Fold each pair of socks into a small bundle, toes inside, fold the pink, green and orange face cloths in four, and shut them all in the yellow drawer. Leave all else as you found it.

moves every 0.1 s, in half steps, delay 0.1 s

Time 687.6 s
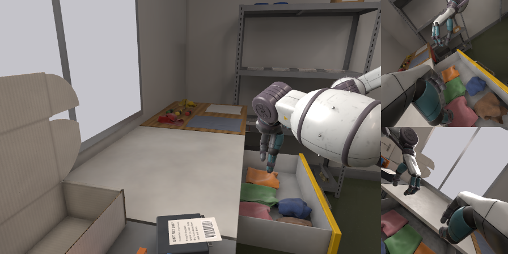C519 R613585484452588504413452506014t522542653i530575654m506577654e729556576 L567590427500600500479500402060t522482653i530401654m506402654e625544315

R564560445500504515500t499500500i500501500m500499500
R566564447502504514500t499501501i500498501m500496501
R566564447502504514500i500499501e554560454
R563564450501504512500t500501500i500499500m500499500e551552457
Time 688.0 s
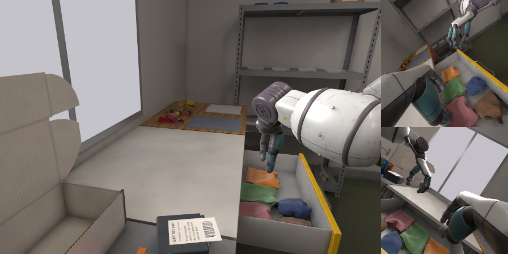C519 R626597473444583505418444507009t521543653i530573655m506574655e739569567 L567590427500600500479500402060t522482653i530401654m506402654e625544315

R562568452501504510500t501511497i500493498m500497498e551546459
R562570454501502510500t500503500i500497500m500496500e553542459
R564570454501500510500t500502500i500498500m500498500e554536461
R568574455501500510500t500496502i500502501m500501501e554532461
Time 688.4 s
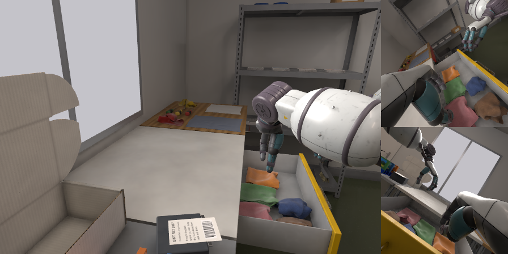C519 R638609465439579506422439508002t521548653i530569654m506571654e750577559 L567591427500600500479500402060t522482653i530401654m506402654e625544315

R565576456500500508500t500501501i500497500m500498500e550530462
R560580461502500506500t500503500i500496500m500495500e541526462
R539584469501500504500t500505500i500495500e524526465
R517586479t500501500i500499500m500499500e510524468
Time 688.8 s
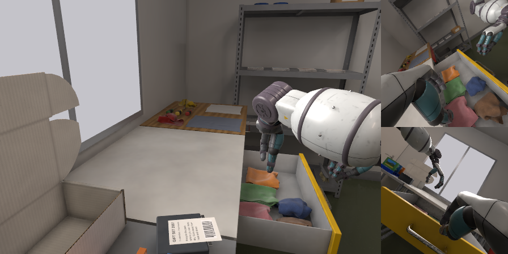C519 R649627456434575507425434507000t521550654i530566655m506567654e758583552 L567590427500600500479500402060t522482653i530401654m506402654e625544315

R502594483t501508498i500495498m500498499e500526469
R497596488t502518493i500488495m500495497e496524470
R497582490t503526489i499483493m500491496e495520474
R499560496t502519493i499487495m500495498e495512483
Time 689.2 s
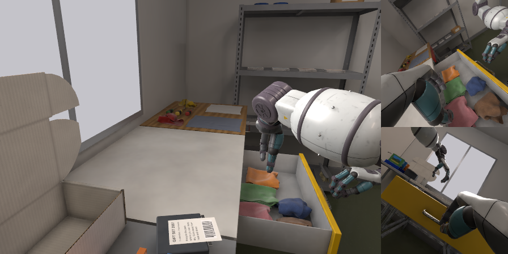C519 R649643454434575507425434507000t521554652i530565654m506563652e758588546 L567590427500600500479500402060t522482653i530401654m506402654e625544315

R501530498t501510496i500492497m500499500
Rt501502499i501497499m500502501
R500502500t500499500i500499500m500503502
Rm500502501
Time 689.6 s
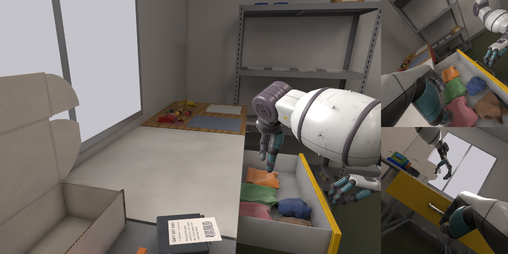C519 R649647454435575507425434507000t521552652i531566655m506564653e758588544 L567590427500600500479500402060t522482653i530401654m506402654e625544315

hold
R496498501
R488498503
R483500505
R481500505t501502499i500498499
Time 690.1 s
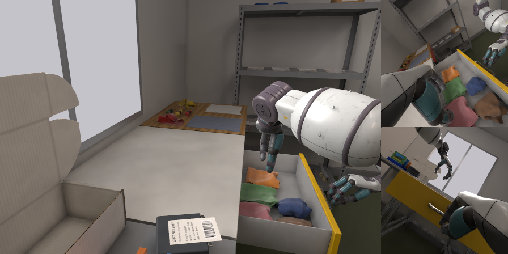C519 R648647454435576507425434507000t520551653i530566655m506565654e757589544 L567590427500600500479500402060t522482653i530401654m506402654e625544315

R481500505
R481498505
R477500506
R474500505
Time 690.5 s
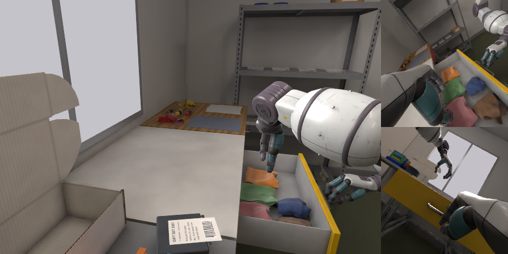C519 R645647455435576507425434507000t520551652i530566655m506564653e755589544 L567590427500600500479500402060t522482653i530401654m506402654e625544315

R471500506
R469500506e478502502
R465500509e476500502
R463500510e476500502
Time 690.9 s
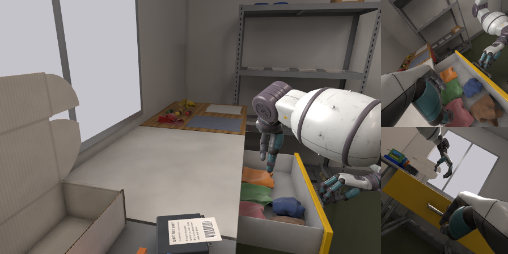C519 R639647456435575507425434508000t520551652i530566655m506563653e751589544 L567590427500600500479500402060t522482653i530401654m506402654e625544315

R459500509e475502500
R455500510e473504499
R449500512e473502499
R447500512e471502500
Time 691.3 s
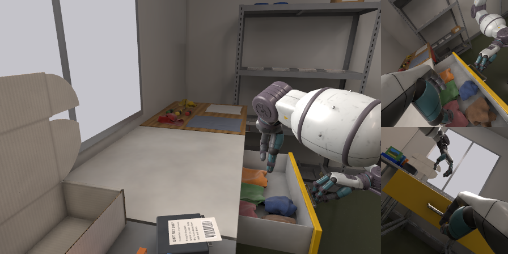C519 R630647459435575507425434508000t520551652i530566655m506563653e747590544 L567590427500600500479500402060t522482653i530401654m506402654e625544315

R445500513t501503500e469500500
R446500515i499497499e469502500
R446500515e468500498
R445500513t501503499e468500498
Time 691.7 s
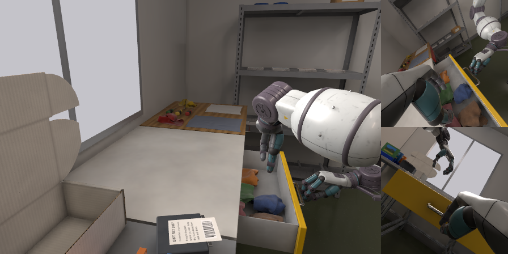C519 R619647461435575507425434508000t520551653i530566655m506564653e741590544 L567590427500600500479500402060t522482653i530401654m506402654e625544315

R445500513e466500497
R443500513i500498499e466502497
R445500513e468500498
R445500513e468500496
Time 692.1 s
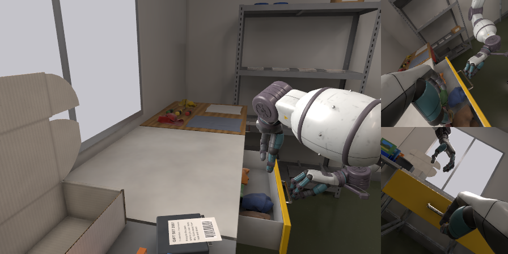C519 R610647464435575507425434508000t520551653i530566654m506563653e734590543 L567590427500600500479500402060t522482653i530401654m506402654e625544315

R445500513e466498497
R445500513
R445500513t501502499
R447500512
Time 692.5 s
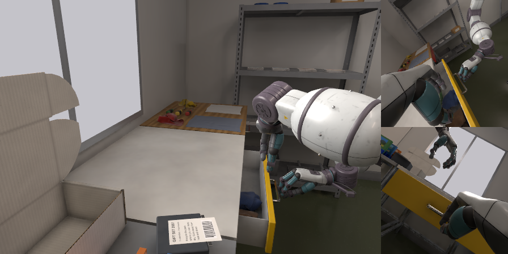C519 R598647467435575507425434508000t520551653i530566654m506563653e728590542 L567590427500600500479500402060t522482653i530401654m506402654e625544315

R448500514
R452500513e466496499
R453500511e466496499
R455500510e470496496
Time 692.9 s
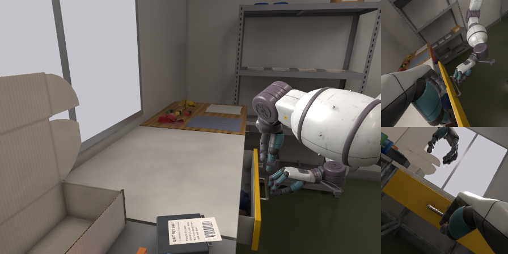C519 R589647469435575507425434508000t520551652i530566654m506563653e722590541 L567590427500600500479500402060t522482653i530401654m506402654e625544315

R459502509e474498495
R463500510
R467502509
R469500508
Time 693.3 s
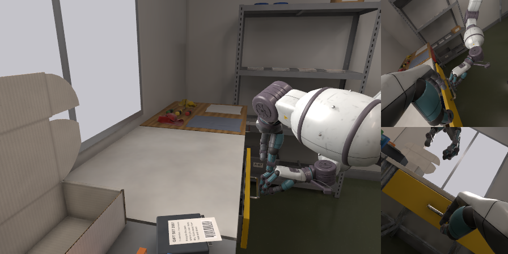C519 R582647471435576507425434508000t520551652i530566654m506564653e717590540 L567590427500600500479500402060t522482653i530401654m506402654e625544315

R473500507m500502501
R479500506
R484500502
R486500502
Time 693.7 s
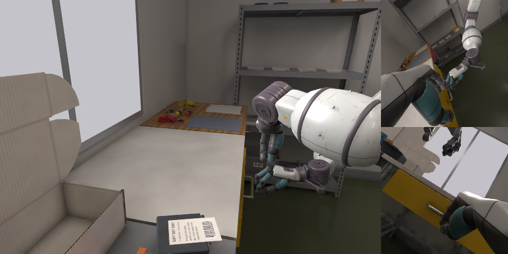C519 R577647472435576507425434508000t520551652i530566654m506563653e715590539 L567590427500600500479500402060t522482653i530401654m506402654e625544315

hold
hold
R498502501
hold
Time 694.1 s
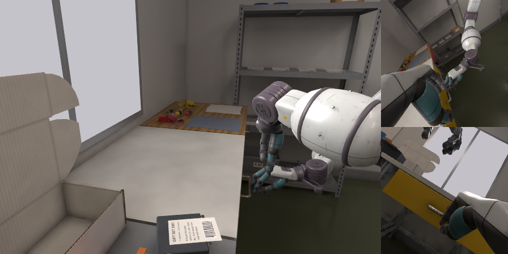C519 R575647472435576507425435508000t520551652i530566654m506565654e714590539 L567590427500600500479500402060t522482653i530401654m506402654e625544315

R500500500
hold
hold
hold
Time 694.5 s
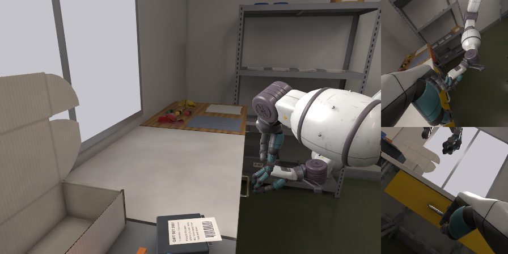C519 R575647472435576507425435508000t520551652i530566654m506565654e714590539 L567590427500600500479500402060t522482653i530401654m506402654e625544315

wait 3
R498500501
R494500502
R492500502
R492500502
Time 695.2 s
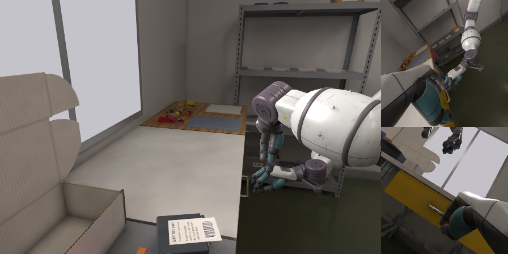C519 R575647473435576507425435508000t520551652i530566654m506565654e713590538 L567590427500600500479500402060t522482653i530401654m506402654e625544315

R494500502
R494498502
Re493494504
hold
